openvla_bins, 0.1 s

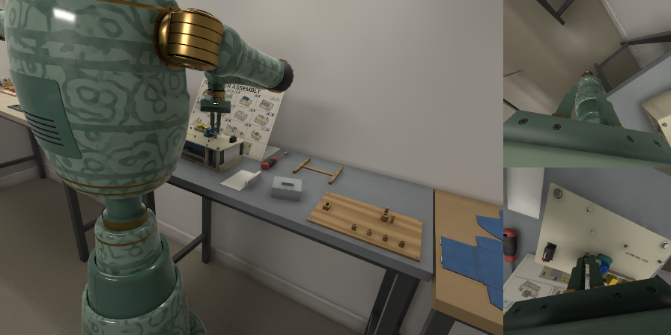R -141 -148 1129, -7 90 42, -100 -6 -6, 9. L -569 -239 1156, -7 91 42, 99 1 14, 38. Base. Camera 1332, 7 -91 -42

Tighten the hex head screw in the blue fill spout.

128 128 128 125 168 147 0 128 128 128 128 128 128 88 128 128 128
